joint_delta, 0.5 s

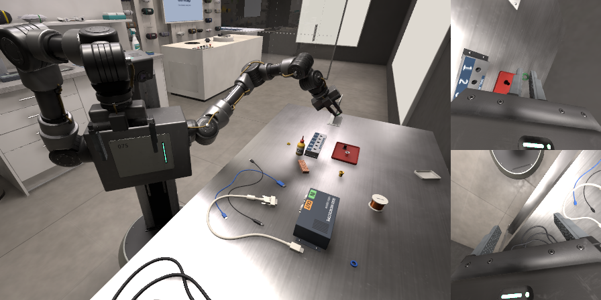R joints 168 -6 -127 84 -44 81 -171, 387 1 243, 0 0 -100, 0 100 0, 110. L joints 50 134 -42 93 -72 -6 34, 148 860 144, 20 70 -69, 42 57 71, 15. Torso joints 462. Base. Camera 896 91 544, -80 25 -54, 30 96 0

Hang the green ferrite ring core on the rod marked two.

L600529417385522479536486 B500500500
